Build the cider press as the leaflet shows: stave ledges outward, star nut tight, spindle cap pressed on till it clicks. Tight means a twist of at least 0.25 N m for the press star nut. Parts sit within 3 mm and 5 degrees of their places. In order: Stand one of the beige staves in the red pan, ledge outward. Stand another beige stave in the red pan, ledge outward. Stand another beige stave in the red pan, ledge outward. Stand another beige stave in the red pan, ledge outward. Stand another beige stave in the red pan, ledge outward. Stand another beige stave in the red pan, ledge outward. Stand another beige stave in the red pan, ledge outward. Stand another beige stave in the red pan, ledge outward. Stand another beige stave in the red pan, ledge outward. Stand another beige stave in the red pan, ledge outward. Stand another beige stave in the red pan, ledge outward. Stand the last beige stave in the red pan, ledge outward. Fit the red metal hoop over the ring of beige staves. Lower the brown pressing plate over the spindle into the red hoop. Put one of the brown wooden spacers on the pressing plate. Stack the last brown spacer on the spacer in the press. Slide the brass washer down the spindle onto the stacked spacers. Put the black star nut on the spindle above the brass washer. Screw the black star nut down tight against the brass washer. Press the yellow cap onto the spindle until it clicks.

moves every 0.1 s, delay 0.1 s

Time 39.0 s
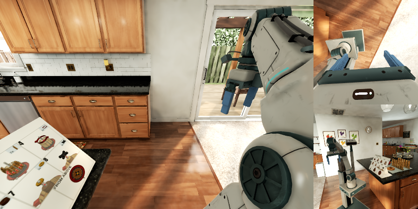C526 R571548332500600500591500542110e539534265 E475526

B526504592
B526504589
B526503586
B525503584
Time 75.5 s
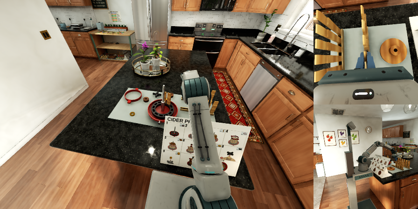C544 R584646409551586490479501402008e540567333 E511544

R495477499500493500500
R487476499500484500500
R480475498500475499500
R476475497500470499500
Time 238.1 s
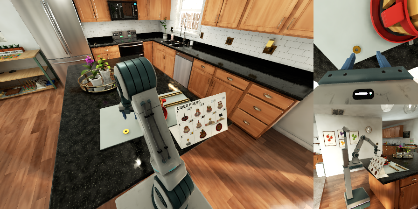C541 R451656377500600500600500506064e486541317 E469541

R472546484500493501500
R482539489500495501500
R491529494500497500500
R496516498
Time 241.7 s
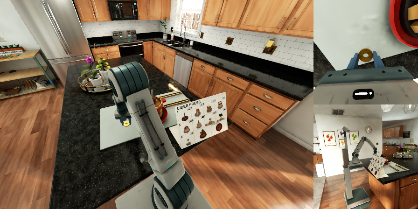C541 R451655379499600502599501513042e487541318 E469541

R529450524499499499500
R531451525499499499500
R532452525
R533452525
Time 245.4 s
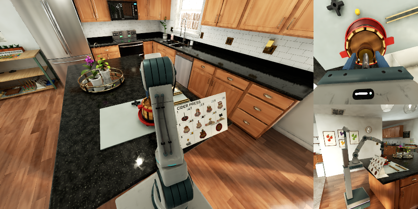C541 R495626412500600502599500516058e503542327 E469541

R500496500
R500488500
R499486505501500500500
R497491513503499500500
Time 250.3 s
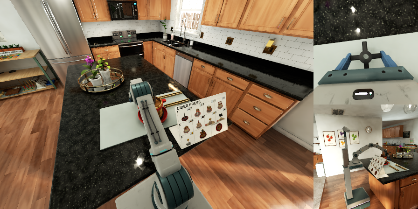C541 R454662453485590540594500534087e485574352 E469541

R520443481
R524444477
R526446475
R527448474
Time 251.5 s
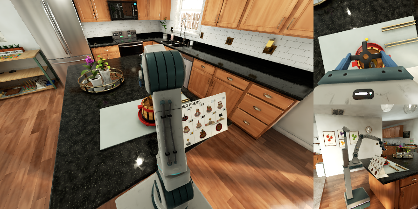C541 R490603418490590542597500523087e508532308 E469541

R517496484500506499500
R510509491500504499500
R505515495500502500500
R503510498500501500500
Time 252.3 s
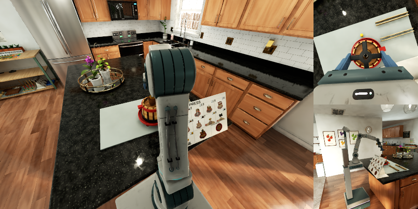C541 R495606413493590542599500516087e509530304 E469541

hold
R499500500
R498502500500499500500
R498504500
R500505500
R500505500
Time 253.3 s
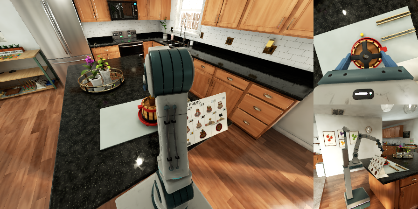C541 R494610413493590542599500517087e509530305 E469541

R500505499
R500505500
R500505500
R500505500
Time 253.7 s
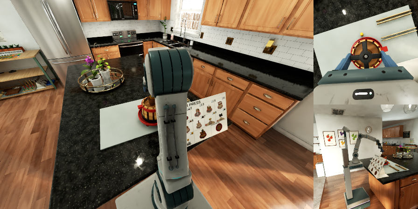C541 R494613413493590542599500517087e508531306 E469541

R500504499
R500504499
R500504499
R500505500
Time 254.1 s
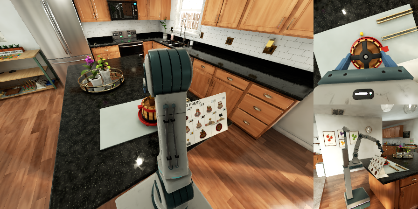C541 R494615413493590542599500517087e508531307 E469541

R500505500
R500505499
R500504499
R500504500
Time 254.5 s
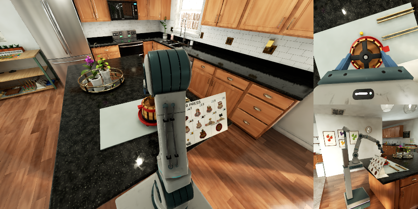C541 R494618413493590542599500517087e508531308 E469541

R500504500
R500499500500500500500
hold
hold
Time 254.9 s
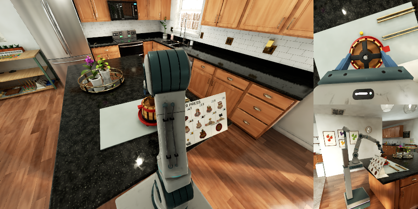C541 R495618413493590542599500517087e508531308 E469541

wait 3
R500499499500502500500
R500500499500514500500
R501500499500528500500
R501501499500539500500
R501501498500544500500
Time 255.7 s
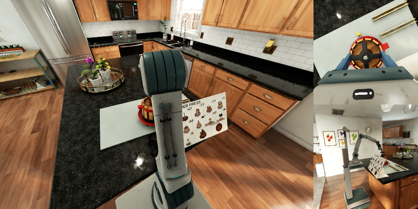C541 R495618413508590542598501480087e502532308 E469541

R501501498500545500500
R501501498500543500500
R500500498500533500500
R500501498500520500522
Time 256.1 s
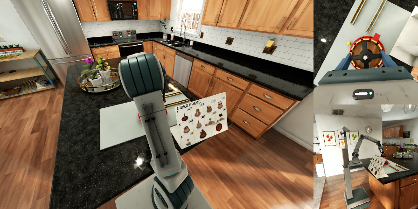C541 R496618413530591530570501429087e490537312 E469541

R500501499500509500500
hold
hold
R500500500500501500500
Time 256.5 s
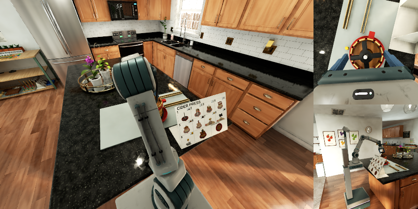C541 R496619413532591528564501423109e488538314 E469541

R499500499496512505500
R499501498492525512500
R499501500491533517500
R499501499493535519500
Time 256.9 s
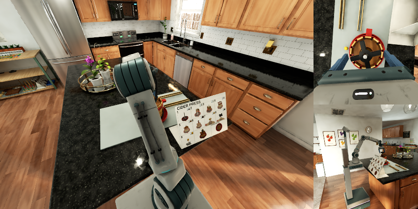C541 R495619412526595514544501410109e488542321 E469541

R499500498496535519500
R499500498498534519478
R499499494499523513500
R499499487499509506500
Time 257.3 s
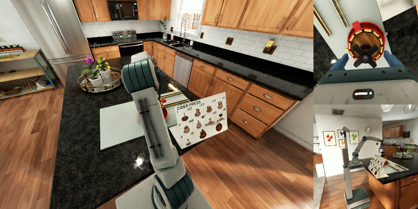C541 R495619412502600501494501400089e492543324 E469541

R498499488
hold
hold
hold
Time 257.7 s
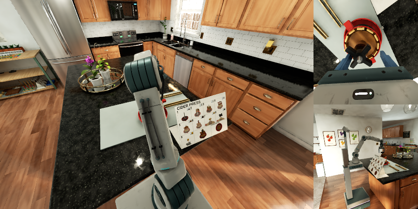C541 R494619408500600501491500400087e493541322 E469541

hold
R512500493500498499500
R524501487501495499500
R524500479501494500500
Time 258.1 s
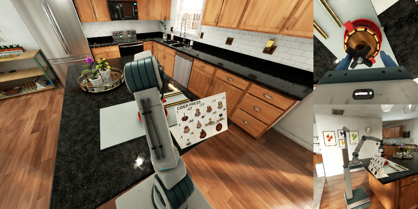C541 R498619406500600501493501400087e496539319 E469541

R515500473500494500500
R501500471499494500500
R490500473500494499500
R480500480500494500500
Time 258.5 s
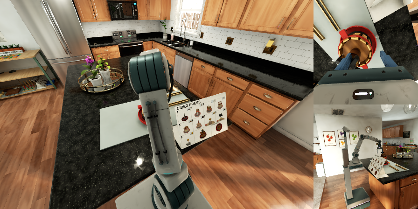C541 R501619394500600501503501400088e499534310 E469541

R474500490500494500500
R473501502499494500500
R476501513499494500500
R484501523500494500500
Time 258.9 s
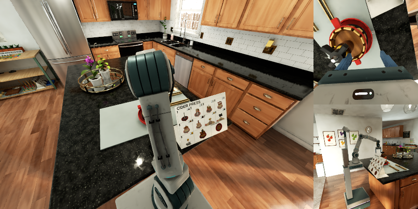C541 R492619393500600501511501401087e496534311 E469541

R493501528500494500500
R506501529500494500500
R517501527500494501500
R526501519500494501500
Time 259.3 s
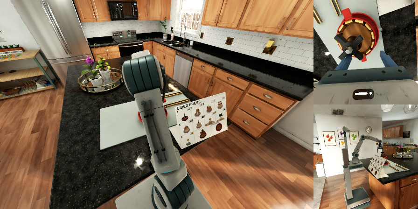C541 R491620404501600501520500402087e494540320 E469541

R532501509500494500500
R532501496501494500500
R528500485501494500500
R520499477500494499500
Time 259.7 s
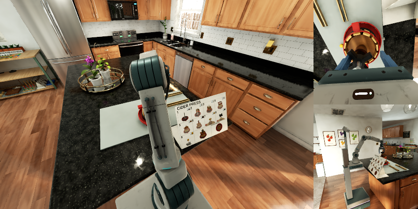C541 R503620406500600501529501404087e499538320 E469541

R510499473500494499500
R497500472500494500500
R486500475500495500500
R477500485500494500500
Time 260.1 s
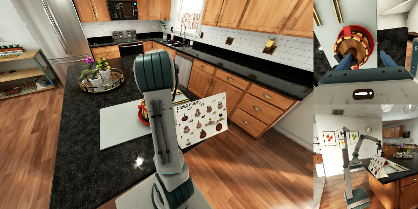C541 R505620395500600501537501407088e502533311 E469541

R473501495499494500500
R473501508499494500500
R477501518500494500500
R487501526500494500500
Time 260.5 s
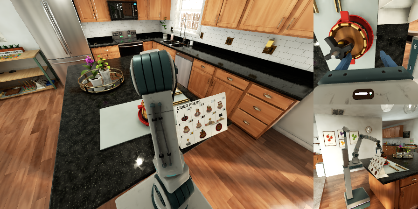C541 R495620395501600501545500411087e499535313 E469541

R497501530500493500500
R510501529500493500500
R520501525500494501500
R529501516500495501500
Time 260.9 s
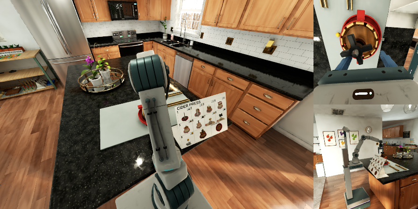C541 R495621407501600500554500416087e498540323 E469541

R533501506501495500500
R531500493501494499500
R526500483501494499500
R516500475500495500500
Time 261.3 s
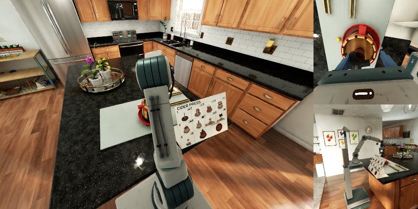C541 R508621408500600501561501421088e503538321 E469541

R506499471500495500500
R492500474500494500500
R482500480500494500500
R475500489499494500500
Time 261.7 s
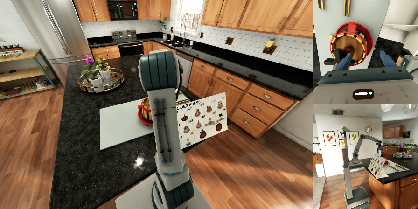C541 R508621397500600502567501426087e504534313 E469541

R472500500499494500500
R474501513500493500500
R480501522500493500500
R490501529500494500500
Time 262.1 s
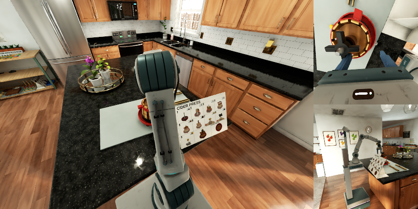C541 R497621400500600501575500434087e501536316 E469541

R501501531500494500500
R514502528500494500500
R523501523500494500500
R530501512500495500500
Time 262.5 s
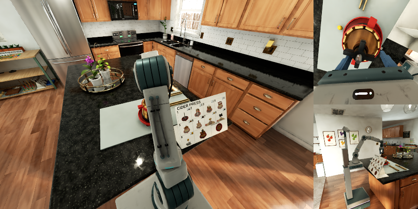C541 R501622412500600500581500441087e501542326 E469541

R532501502501495500500
R528500489501495500500
R522499480501494500500
R511500474500494500500
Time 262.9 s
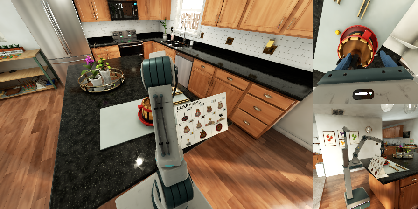C541 R511622410500600501585501447088e506539324 E469541

R500500473500494499500
R487500477499494499500
R478500483500494500500
R473500494500494500500
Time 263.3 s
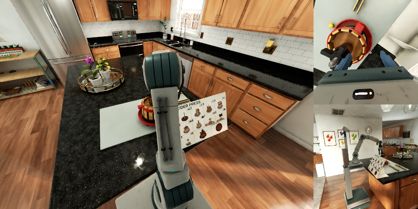C541 R510622400500600501589500454087e506535316 E469541

R472501505500494500500
R476501517499494500500
R481501525499494500500
R494501531500494500500
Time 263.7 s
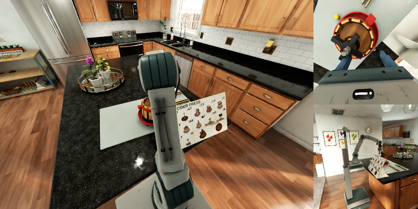C541 R499622403501600500593499462087e502538321 E469541

R505501531500494501500
R517501527501494501500
R525501520501494500500
R530501508500494500500
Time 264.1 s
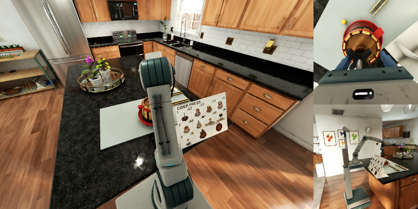C541 R503623415500600501596500471087e504544330 E469541

R530501497500494500500
R526500486500495500500
R518499477500495500500
R506500473500494499500
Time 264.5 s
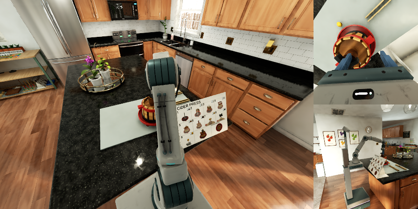C541 R514623413500600501598500479087e508541327 E469541

R494500473500493499500
R482500479500494500500
R475500488500494500500
R471501499499494500500
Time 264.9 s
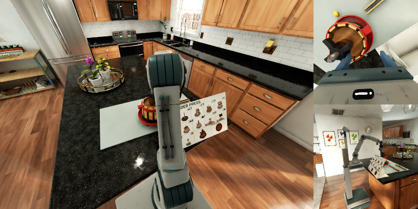C541 R510623403500600501599500488087e507536319 E469541

R471501509499494500500
R477501520500493500500
R485501526500494500500
R493501519
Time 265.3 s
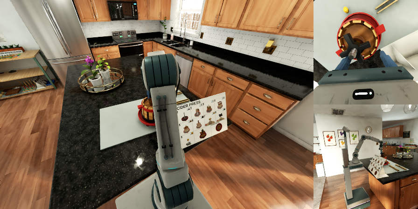C541 R500623409501600501600499498087e504541326 E469541

R496501508501498500500
R493500500501490500500
R488499499500483500500
R491500501500487500500
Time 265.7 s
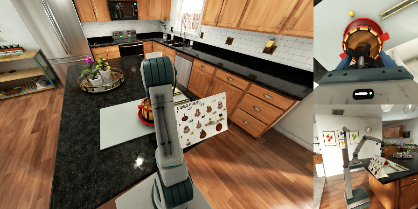C541 R496624412501600501600499509087e503542327 E469541

hold
R500499499
hold
R499500500500500500460
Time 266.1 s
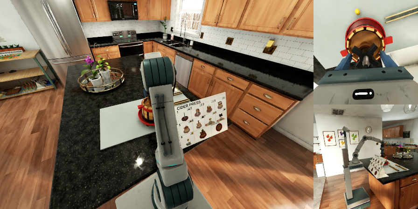C541 R495624412501600501599499517087e503542327 E469541

R500500501500500500460
R501500501500500500460
R501500500500500500460
R500500500500500500490
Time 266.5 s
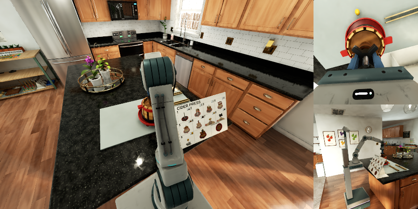C541 R495624412501600501599499517039e503542327 E469541

R500500500500500500490
R500500500500501500490
R500500500500508500500
R500500500500515500500
R500500500500519500500
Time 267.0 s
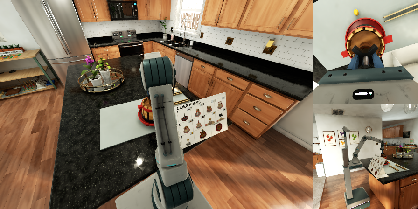C541 R495624412501600501600499506039e503542327 E469541

R500500500500520500500
R500500500500520500500
R500500500500519500500
R500500500500519500500
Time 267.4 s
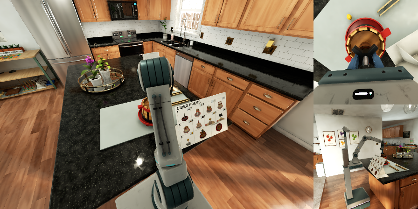C541 R495624412501600501597500476039e501542327 E469541

R500500500500519500500
R500500499500519500500
R500500499500519499500
R500500499500519499500
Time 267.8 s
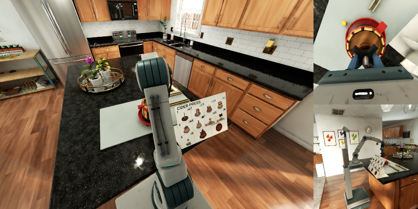C541 R495624412501600501587500450039e499542327 E469541

R500500500500519499500
R500500500500515499500
R500500500500511499500
R500500499500510499500
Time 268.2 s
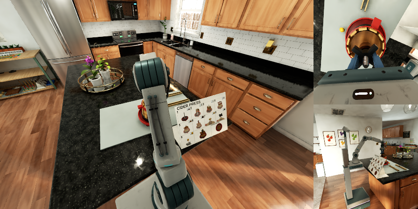C541 R495624412500600500572500431039e498543327 E469541

R500500499500510499500
R500500499500511499500
R500500499500511499500
R500500499500509499500
